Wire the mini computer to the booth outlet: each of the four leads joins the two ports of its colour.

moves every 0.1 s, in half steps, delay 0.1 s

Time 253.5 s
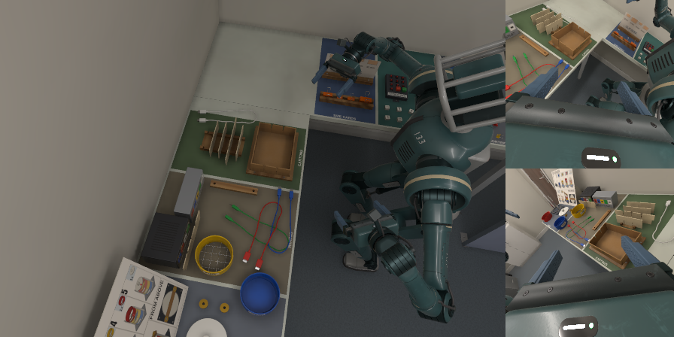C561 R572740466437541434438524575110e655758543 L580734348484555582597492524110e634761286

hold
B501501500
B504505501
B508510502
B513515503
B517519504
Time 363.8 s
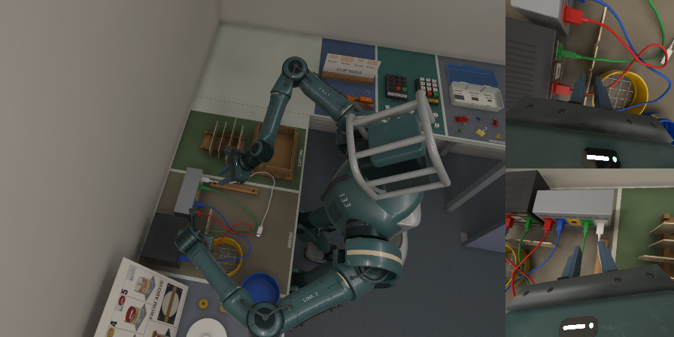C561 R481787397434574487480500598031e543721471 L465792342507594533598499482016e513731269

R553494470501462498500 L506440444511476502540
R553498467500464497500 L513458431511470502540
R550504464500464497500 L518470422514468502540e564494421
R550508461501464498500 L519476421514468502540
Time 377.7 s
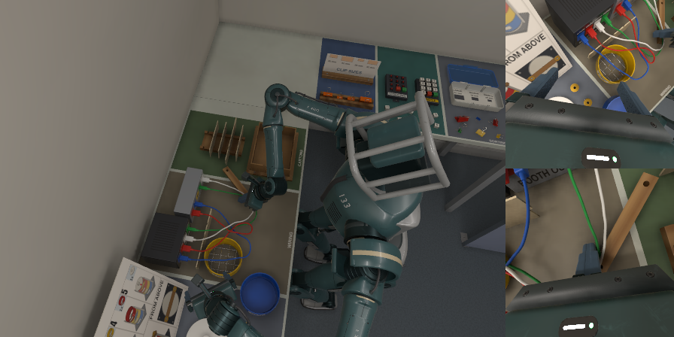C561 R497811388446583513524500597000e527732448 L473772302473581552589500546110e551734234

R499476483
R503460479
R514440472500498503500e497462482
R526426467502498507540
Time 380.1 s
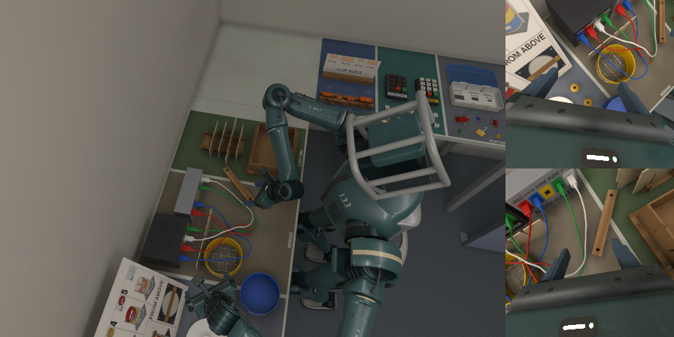C561 R505794387447577534554500584068e524725439 L473772302473581552589500546110e551733234

R478542540500538500500
R480544538498538499500
R481546537498536499500
R481544534500526500500e500524506
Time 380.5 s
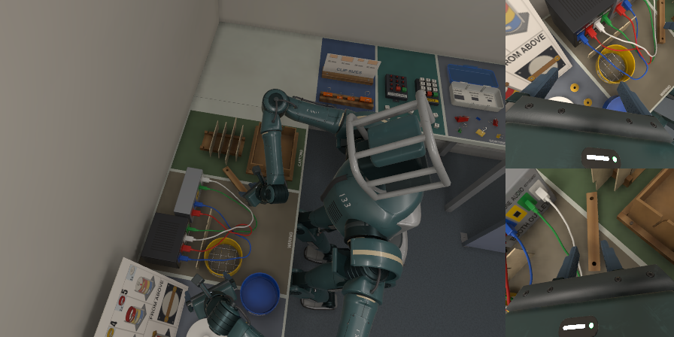C561 R500802395459578547575500566041e524733440 L473772302473581552589500546110e551733234

R482540527e500516506 Le500500500
R486528519
R491518513
hold
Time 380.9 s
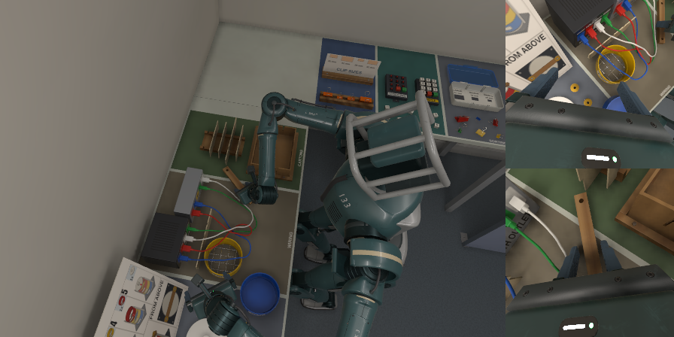C561 R497809400463578551580500559041e524735441 L473772302473581552589500546110e551733234

R497502500
R498500499500500500460
hold
hold
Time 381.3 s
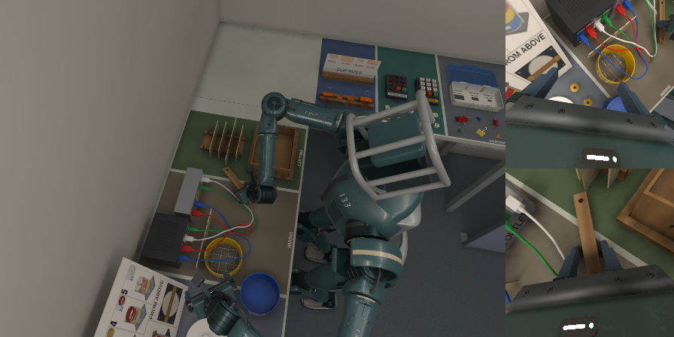C561 R497811401463578551580500560041e524736441 L473772302473581552589500546110e551733234

hold
hold
hold
hold
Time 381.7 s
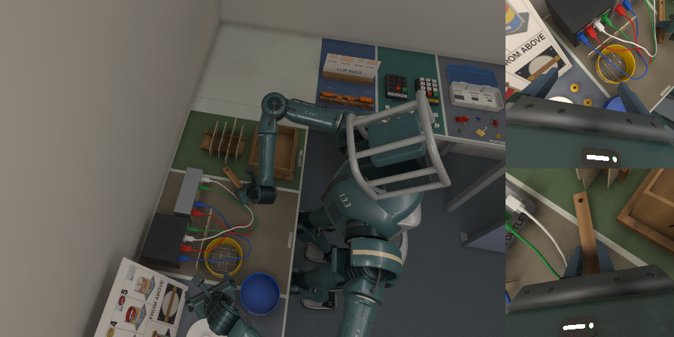C561 R497811401463578550580500560025e524736441 L473772302473581552589500546110e551733234

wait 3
R500496497500496500500
R500494494500490500500
R498494496500478500500
R496498499500468500500
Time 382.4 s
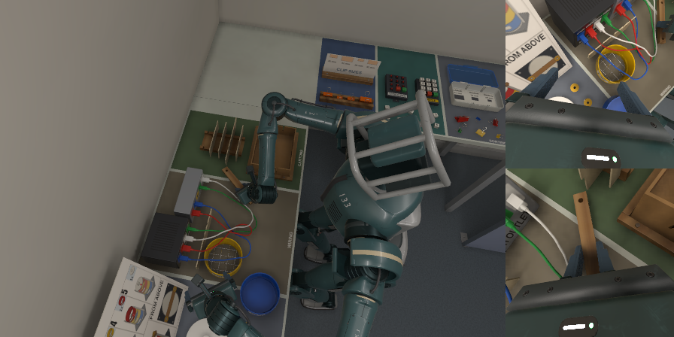C561 R497810400460578549577500563025e524734442 L473772302473581552589500546110e551733234

R494500500500464500500
R494500500500462500500
R494498500500462500500
R496500502500462500500
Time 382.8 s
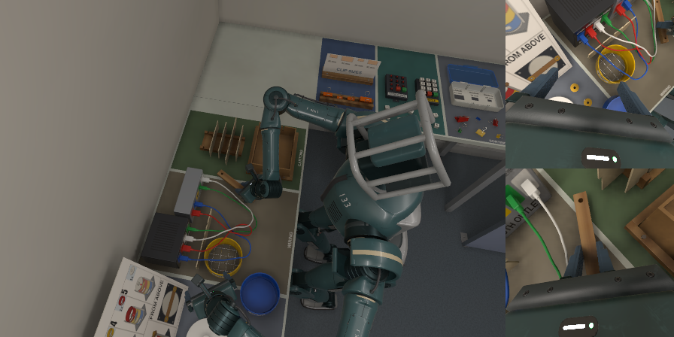C561 R496810400449578536558500581025e527731448 L473772302473581552589500546110e551733234

R496500502500462500500e515478529
R496500502500462500500
R496502499500462500500
R497504500500466500500
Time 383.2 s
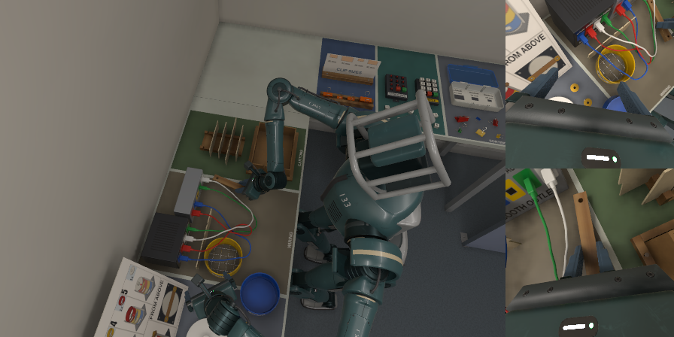C561 R495810401441578521534500594025e530728454 L473772302473581552589500546110e551733234

R497504500500478500500
R499504502500492500513
R500502500
hold
